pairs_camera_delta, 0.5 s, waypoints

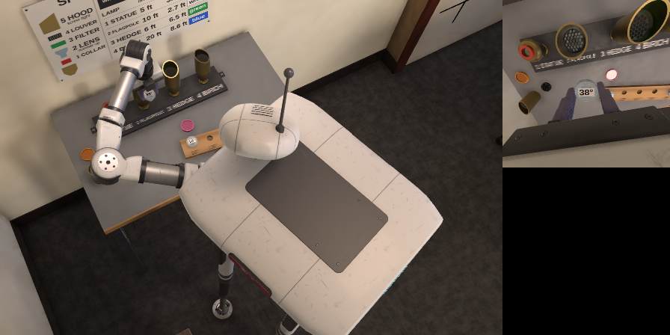R -345 -250 1747, -3 42 91, 85 -46 24, 41. Base. Camera 1719, 5 -41 -91

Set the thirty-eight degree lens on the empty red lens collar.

position x=-134 y=-21 z=-34 rotation rx=+0.2 ry=-0.6 rz=-0.3 grip=-6 | base forward=+0 left=+0 turn_left=+0.0
